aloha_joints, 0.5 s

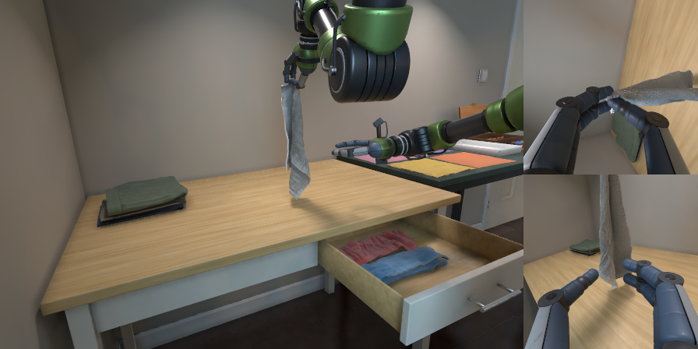R joints -1 -3 71 89 -80 -18, 520 -13 1011, 74 66 -11, 67 -74 0, 34, tips 0 -26 146, 12 25 147, -12 25 147. L joints -17 12 116 -1 -106 17, 635 86 1224, 87 -5 -49, -49 -8 -87, 0, tips 0 4 141, 12 -5 145, -12 -5 144. Torso joints 833. Base. Camera -201 533 1184, 90 -36 -26, -38 -92 -5
[-0.289, 0.212, 2.017, -0.012, -1.859, 0.296, 0.00, 0.000, 0.004, 0.141, 0.012, -0.005, 0.145, -0.012, -0.005, 0.144, -0.023, -0.057, 1.247, 1.553, -1.389, -0.308, 0.27, 0.000, -0.026, 0.146, 0.012, 0.025, 0.147, -0.012, 0.025, 0.147, 0.833, 0.000, 0.000, 0.000]

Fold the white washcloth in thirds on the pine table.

[-0.264, 0.248, 2.003, 0.161, -1.876, 0.670, 0.00, 0.000, -0.014, 0.131, 0.012, 0.010, 0.136, -0.012, 0.010, 0.136, -0.023, -0.057, 1.247, 1.553, -1.389, -0.308, 0.27, 0.000, -0.026, 0.146, 0.012, 0.026, 0.146, -0.012, 0.026, 0.146, 0.833, 0.000, 0.000, 0.000]
